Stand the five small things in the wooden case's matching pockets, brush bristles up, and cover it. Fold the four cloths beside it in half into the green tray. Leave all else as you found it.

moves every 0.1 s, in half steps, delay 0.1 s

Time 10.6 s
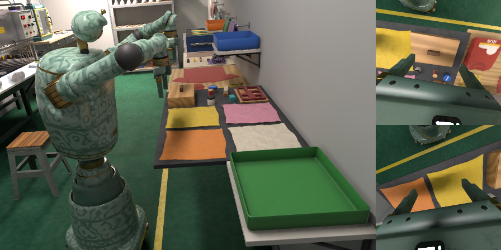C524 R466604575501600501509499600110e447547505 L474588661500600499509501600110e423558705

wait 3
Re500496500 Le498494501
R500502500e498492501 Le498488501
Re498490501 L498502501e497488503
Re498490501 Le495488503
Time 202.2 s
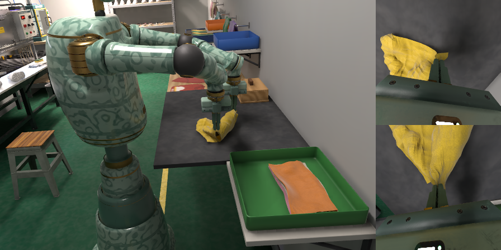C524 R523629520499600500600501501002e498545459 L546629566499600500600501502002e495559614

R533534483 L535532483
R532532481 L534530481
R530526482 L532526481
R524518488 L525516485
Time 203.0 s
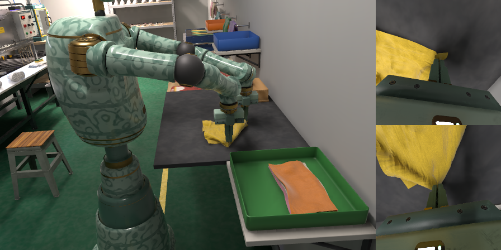C524 R533638515500600500600500501002e497551461 L555638562500600500600500502002e494564594

hold
L504506499
L506514500499500498528
L504510499
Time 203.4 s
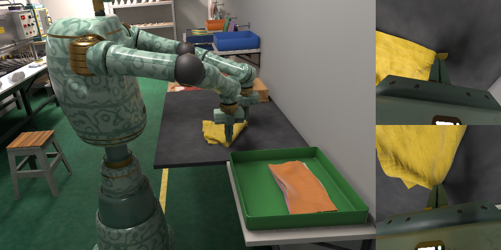C524 R533638515500600500600500501002e497551461 L556640562500600500600500502019e494564592

hold
hold
hold
hold
L498494501
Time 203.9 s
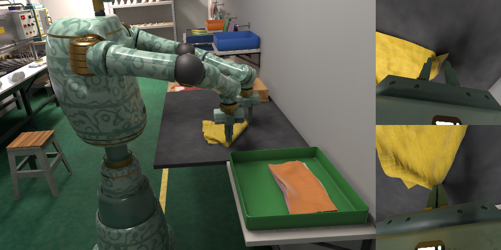C524 R533638515500600500600500501002e497551461 L556640561501600500600499502030e494564592

L498486501500500500509
L496476501
L494470500501500502506
L488470501
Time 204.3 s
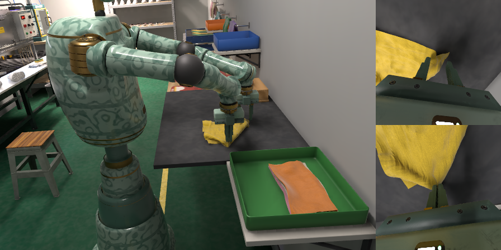C524 R533638515500600500600500501002e497551461 L556636562500600500600500502043e495562596

L476476502500502500500
L462484506500504500500
L450494507500506500500
L444500507500506500500e495494557
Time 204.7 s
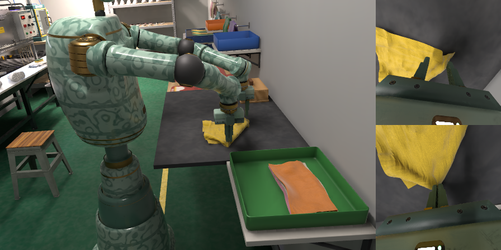C524 R533638515500600500600500501002e497551461 L548632562501600500600499499043e495561608

L442500507499506502500
L444500507499506502500
L448502506501506502500
L460502504501504502500
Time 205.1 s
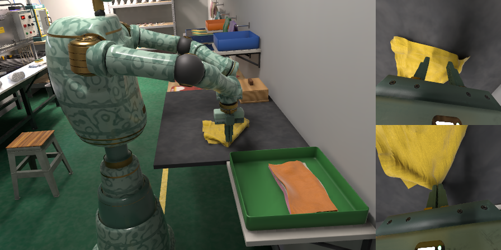C524 R532638515500600500600500501002e497551461 L536632564501600500600499494043e493560618

L474500503501504502500
L488500501
L496500499500500500500
hold
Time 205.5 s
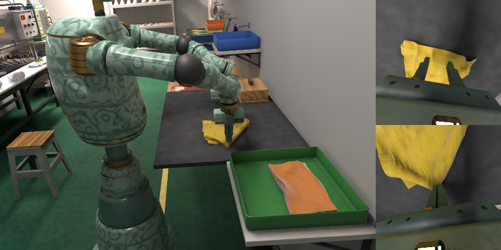C524 R533638515500600500600500501002e497551461 L533632564500600500600500493043e492561620

hold
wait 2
L504506499
L506516498
L509528495
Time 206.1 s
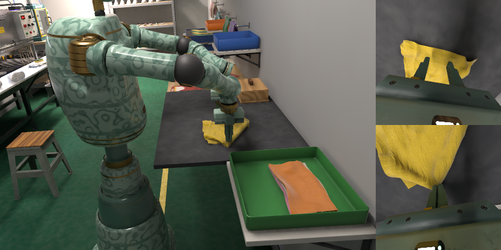C524 R532638515500600500600500501002e497551461 L533634564500600500600500493043e492562619

L511536495
L507532496
L503524497
L502518499
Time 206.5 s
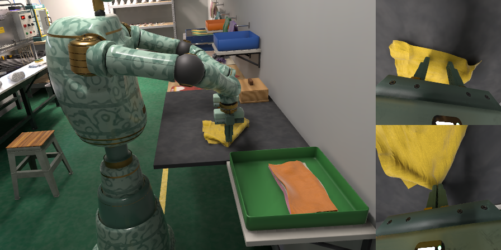C524 R533638515500600500600500501002e497551461 L535641563500600500600500493043e492566616

L500514500
L500510500
L500508500
hold
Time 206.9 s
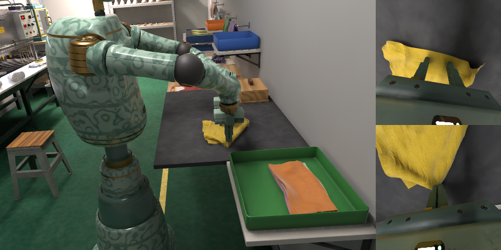C524 R532638515500600500600500501002e497551461 L536643563500600500600500493043e491567615

hold
hold
L498506501500500500490
L500506500500500500490
L500506500500500500490
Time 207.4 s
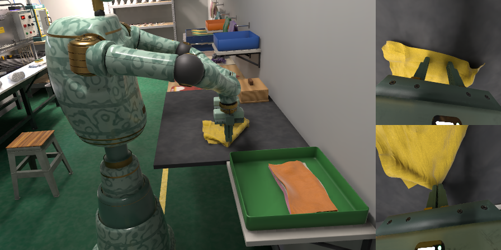C524 R532638515500600500600500501002e497551461 L536643563500600500600500493034e492567615

L498506501498500501490
L498506501498500501490
L498506501500500500490
L498506501500500500491
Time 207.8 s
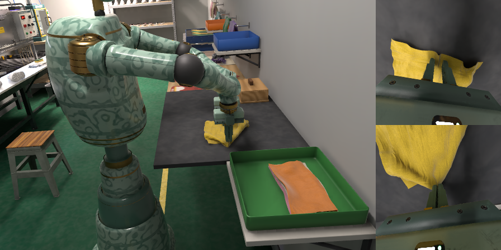C524 R532638515500600500600500501002e497551461 L536643563500600500600500493016e491567615

L496506501500500500492
L496506501500500500495
L498506501
hold
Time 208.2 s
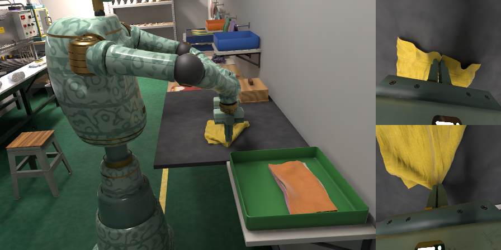C524 R532638515500600500600500501002e497551461 L536643563501600500600499493004e491567615

hold
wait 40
R500498500 L500502500
R500496500 L500498500
R500494500 L500488500
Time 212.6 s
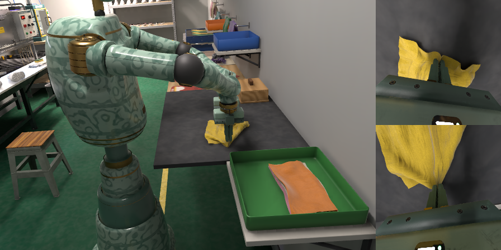C524 R532638515500600500600500501002e497550461 L536643563500600500600500493003e491567615

R500490500 L500476500
R498484501 L498466501
R498480501 L498460501
R500470500 L498454501
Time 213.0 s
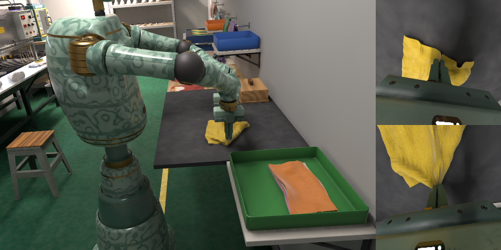C524 R532635515500600500600500501002e497548460 L536636563501600500600499493003e492563617

R502458499 L500448500
R502448499 L500442500
R502442499 L499440502
R502438499 L499438502501500502500
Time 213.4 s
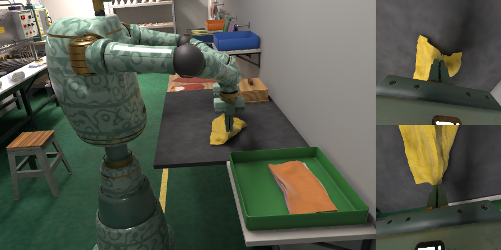C524 R533624515500600500600500501002e497541458 L536624563501600500600499493003e493556620

R502438499 L498438501
R504438501 L500440500
R508440500 L504440501
R516442500 L513442501500496500500
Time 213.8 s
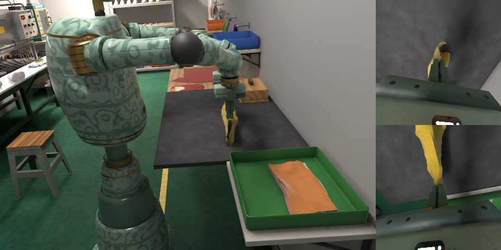C524 R534610515500600500600500501002e497533457 L536610563500600500600500493003e495548621

R527446501 L519444501500494500500
R535448501 L527448501500494500500
R539450500 L533452501500494500500
R537456500 L532456502500494500500
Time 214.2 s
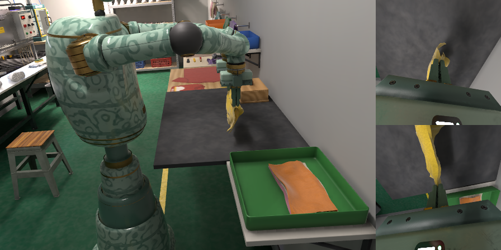C524 R542598516500600500600500501002e497528461 L542599563500600500600500498003e496542618

R533462501 L525462502500494500500
R523474500 L517474502500496500500
R515484500 L511484501502496499500
R506492500 L504492501
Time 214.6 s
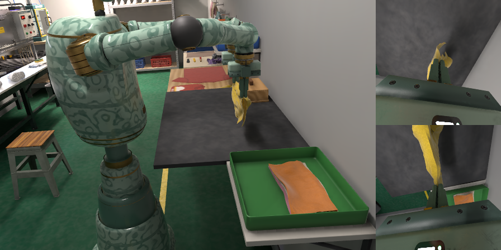C524 R547592516500600500600500501002e498525465 L547593564500600500600500502003e497538615

hold
hold
hold
hold
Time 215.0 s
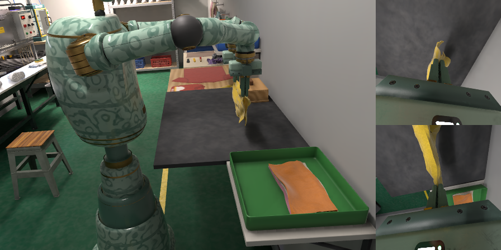C524 R548592516500600500600500501002e498525465 L547592564500600500600500502003e497538615

hold
hold
hold
hold
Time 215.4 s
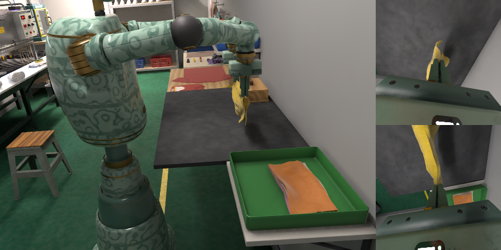C524 R548592516500600500600500501002e498525465 L547592564500600500600500502003e497538615

hold
L499498498
hold
hold
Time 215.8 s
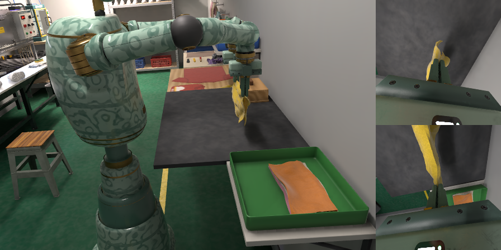C524 R548592516500600500600500501002e498525465 L547592564500600500600500502003e497538615

hold
hold
hold
hold
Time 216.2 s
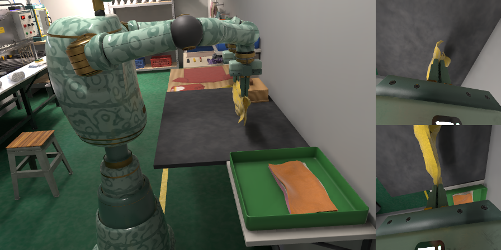C524 R548592516500600500600500501002e498525465 L547592564500600500600500502003e497538615

hold
hold
hold
hold
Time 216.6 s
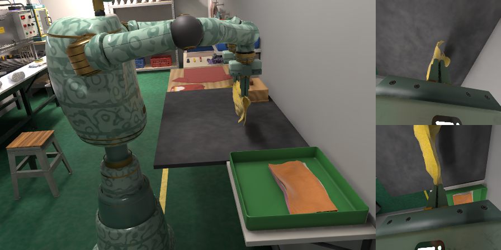C524 R548592516500600500600500501002e498525465 L547592564500600500600500502003e497538615

R492498500501500504500 L492500500499500504500
R482498501501500512500 L482500501499500513500
R468500498499500521500 L469500502499500521500
R456500499499500529500 L457500501499500529500
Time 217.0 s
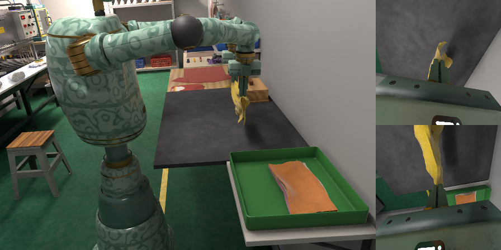C524 R544592516491600500600509501002e498525465 L543593564491600500600509502003e497538614

R450500499499500535500 L451500501501500535500
R448500499499500535500 L448498499501500535500
R451498501499500535500 L450498499501500535500
R452496500499500533500 L454496500500500533500
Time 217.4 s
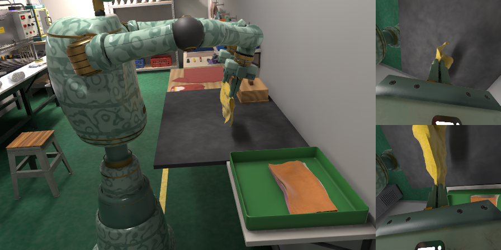C524 R533592515465594500594535501002e498527469 L532593564465594500594535502003e497538611

R465498499500500525500 L465496501500500525500
R479498499500500515500 L478498502500500515500
R488498501500500508500 L489498499500500506500
hold
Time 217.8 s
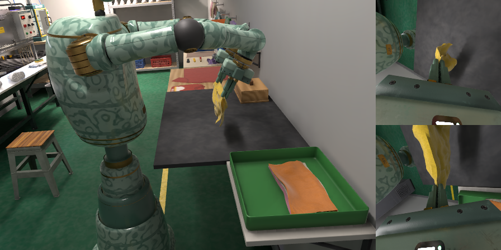C524 R528592516453588500588547502002e499528470 L527592563454589499589546502003e498538610

L498500501
hold
hold
hold
